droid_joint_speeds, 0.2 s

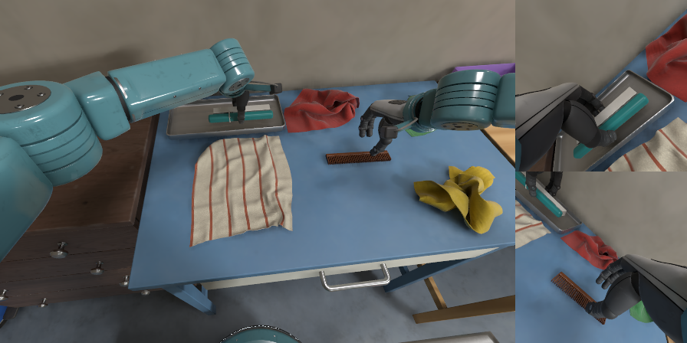R joints 125 64 -132 119 48 -48 75, 530 -301 853, 2 1 -100, 100 0 2, 40, tips 15 19 125, 21 74 125, 4 74 125. L joints 93 0 -93 55 50 -63 67, 682 -12 834, 2 0 -100, -100 -1 -2, 35, tips 15 -20 124, 21 -70 125, 4 -70 126. Torso joints 217. Base. Head -6 54. Camera 179 -7 1260, 58 -6 -81, -10 -99 0

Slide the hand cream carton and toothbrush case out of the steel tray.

[0.00, 0.00, 0.00, 0.00, 0.00, 0.00, 0.00, 0.58, 0.000, 0.000, 0.000, 0.000, 0.000, 0.000, 0.000, 0.000, 0.000, 0.02, 0.06, 0.01, 0.15, -0.01, -0.07, 0.06, 0.79, 0.000, 0.000, 0.000, 0.000, 0.000, 0.000, 0.000, 0.000, 0.000, 0.000, 0.000, 0.000, 0.00, 0.00, 0.00]
